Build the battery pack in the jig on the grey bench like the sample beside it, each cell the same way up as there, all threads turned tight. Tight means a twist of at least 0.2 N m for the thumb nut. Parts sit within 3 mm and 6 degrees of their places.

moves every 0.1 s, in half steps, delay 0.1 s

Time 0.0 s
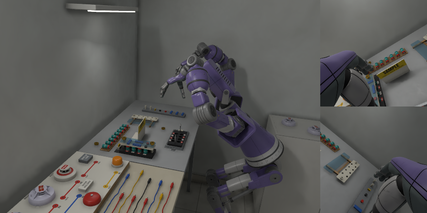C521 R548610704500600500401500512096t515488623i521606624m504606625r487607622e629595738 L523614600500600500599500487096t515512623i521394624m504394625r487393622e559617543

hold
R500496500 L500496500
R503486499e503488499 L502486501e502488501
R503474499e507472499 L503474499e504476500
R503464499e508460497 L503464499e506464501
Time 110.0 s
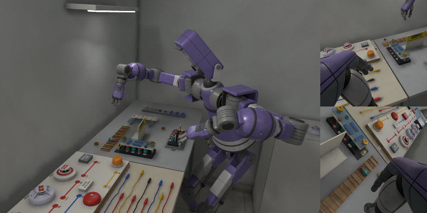C521 R442644628482594528493527404015t515525624i515568626m507544574r490541566e497609690 L545632494510591541597500477096t515512623i521394624m504394625r487393622e633605480

R488498468489510482500
R477518444481518469500
R470544425474522460500
R468570415470522456500
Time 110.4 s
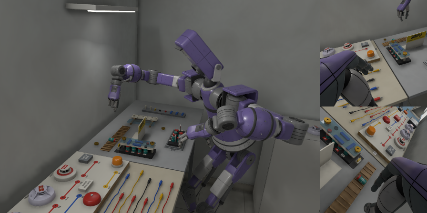C521 R439647619501598519488519402015t515525624i515568626m507544574r490541566e492611684 L545632494510591541597500477096t515512623i521394624m504394625r487393622e633605480

R469586418468520459500
R474598431472516465500
R480606447477512472500
R488592468487508485500
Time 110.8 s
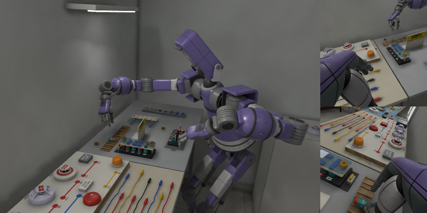C521 R434665602531595496479503402015t515525624i515568626m507544574r490541566e484621669 L544632494510591541597500477096t515512623i521394624m504394625r487393622e633605480

R495570487494504495500e496526479
R499546497
R498524499
R500512500500500500500
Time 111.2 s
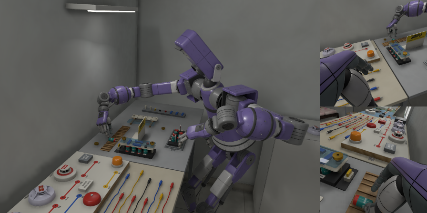C521 R433679599536593491477500403015t515525624i515568626m507544574r490541566e483628662 L545632494510591541597500477096t515512623i521394624m504394625r487393622e633605480

R500504500
hold
hold
R504504502
R505508502
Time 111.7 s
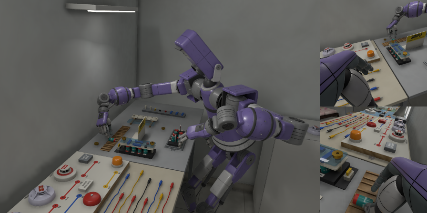C521 R433680599536593491477500403015t515525624i515568626m507544574r490541566e483628662 L544632494510591541597500477096t515512623i521394624m504394625r487393622e633605480

R503514503
R502518501
R500524500
R500526500
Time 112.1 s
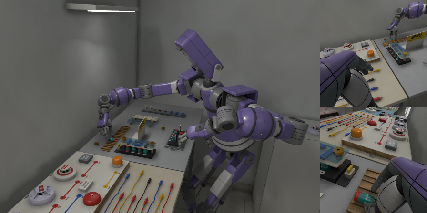C521 R434682599536593491477500403015t515525624i515568626m507544574r490541566e484630662 L544632494510591541597500477096t515512623i521394624m504394625r487393622e633605480

R500522500
R500514500
R500506500
hold
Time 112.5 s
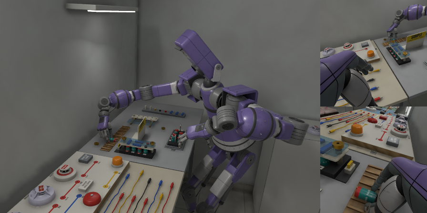C521 R434687599536593491477500403015t515526624i515568626m507544574r490541566e484631661 L544632494510591541597500477096t515512623i521394624m504394625r487393622e633605480

hold
Rt500504501i500494500
hold
Rt500505500i500499499
Rt500505498i501494498
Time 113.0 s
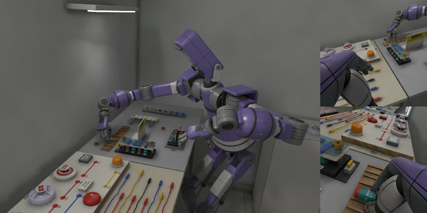C521 R434687599536593491477500403012t515527625i515565626m507544574r490541566e484632661 L544632494510591541597500477096t515512623i521394624m504394625r487393622e633605480

Rt500508497i501490497m500500499r500500498
Rm500500497r500500497
R500494500
R500482500t500507499i501492498m500500497r500500497
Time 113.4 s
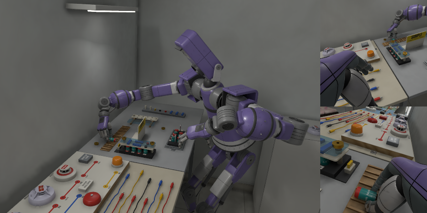C521 R434687599536593491477500403009t515530624i515563625m507544572r490541564e484631661 L545632494510591541597500477096t515512623i521394624m504394625r487393622e633605480

R499462502499500502500t501508498i502491498m500500497
R503446503500500504500t501510498i501491498m500500497r500500497
R509428513502498510500t501509498m500500497r500500497
R521410527505492518500t501511497i501489497m500500497
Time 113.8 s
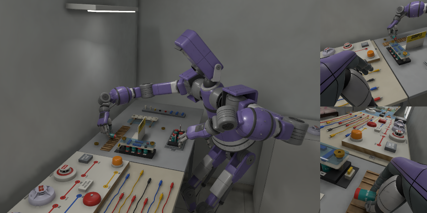C521 R434678600534594492477500403008t515530624i515562625m507544568r490541561e484629664 L544632494510591541597500477096t515512623i521394624m504394625r487393622e633605480

R530396544507488529500t501513496i502487496m500500497r500501497e531444582
R542402558507486538500t502514496i503486495m500500497
R551408571507484547500t502516495i503484494
R560418580507482553500t502517495i503483494m500501498r500501499
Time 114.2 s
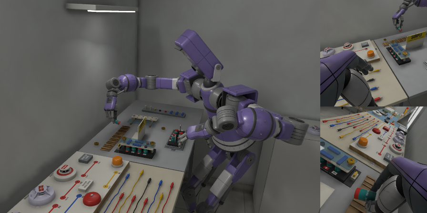C521 R440658611510599498485500401008t515530624i516562625m507544565r490542557e490619680 L544632494510591541597500477096t515512623i521394624m504394625r487393622e633605480

R560436580504480554500t502519494i502482494
R559452579503480552500i502481493
R549472566503484543500t502520493i503481493
R534494546501490531500
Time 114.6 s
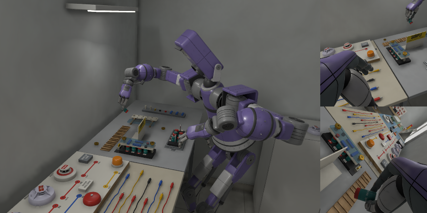C521 R451645628471596500498500400008t515530624i515562625m507545563r490543557e511607702 L544632494510591541597500477096t515512623i521394624m504394625r487393622e633605480

R517506525500494515500
R505508509500496504500t502516495i502483494r500501499
Rt501510498i501489497m500500499
Rt501508498i501491498
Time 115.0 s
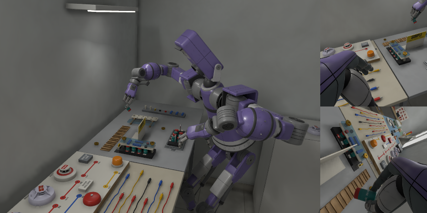C521 R454645632460592499503500400008t515531624i515562625m507545563r490543556e523601708 L544632494510591541597500477096t515512623i521394624m504394625r487393622e633605480

hold
B499501500
Ri501491497 B497504500
B495509500
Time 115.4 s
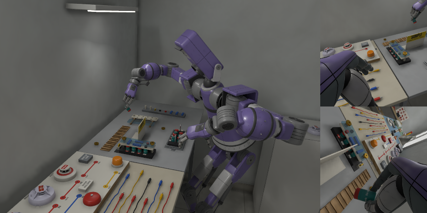C521 R454645632461592499503500400009t515530624i516562626m507545562r490543556e523602707 L545632494510591541597500477096t515512623i521394624m504394625r487393622e633605480

B492513500
B489518500
B486522499
R502498501 B484525499
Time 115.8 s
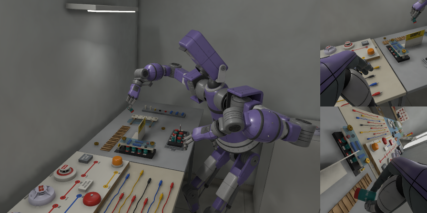C521 R460645628461592499503500400009t515530624i515562625m507545562r490543556e528602704 L551632490510591541597500477096t515512623i521394624m504394625r487393622e638605477

B482528499
B480532500
B479534500
B477536500
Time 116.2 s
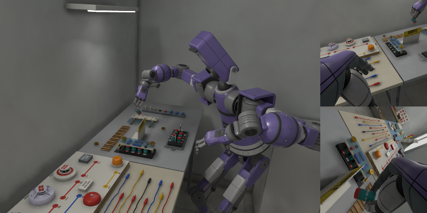C521 R473645621461592499502500400009t515530624i515562625m507545562r490543556e540602697 L563632483510591541597500476096t515512623i521394624m504394625r487393622e650605470

B477537499
B476538499
B475539499
B475538499
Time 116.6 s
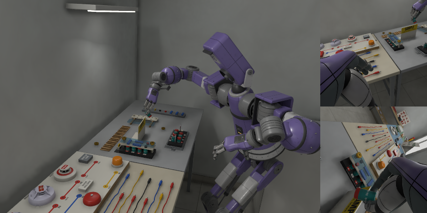C521 R489645612461592499502500400009t515530624i515562625m507545562r490543556e557602688 L579632473510591541597500476096t515512623i521394624m504394625r487393622e666605460

B477537499
B477536500
B478534500
B480532499
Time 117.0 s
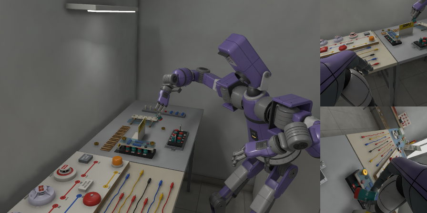C521 R506645602461592499502500400009t515530624i515562625m507545562r490543556e573602678 L595632463510591541597500476096t515512623i521394624m504394625r487393622e682605450

B482529499
B484525500
B486522500
B489518500
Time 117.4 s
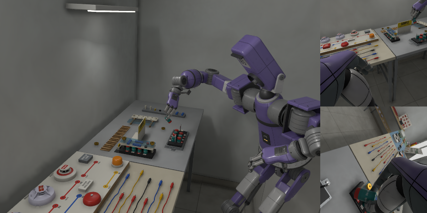C521 R518645595460592499502500400009t515530624i515562625m507545562r490543556e586602670 L607632456510591541597500476096t515512623i521394624m504394625r487393622e695605442

B492513500
B495508500
B498504499
hold
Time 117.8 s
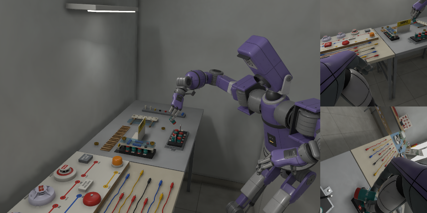C521 R523645592460592499502500400009t515530624i515562625m507545562r490543556e592602667 L612632453510591541597500476096t515512623i521394624m504394625r487393622e701605438

hold
hold
hold
R511496514502496510500
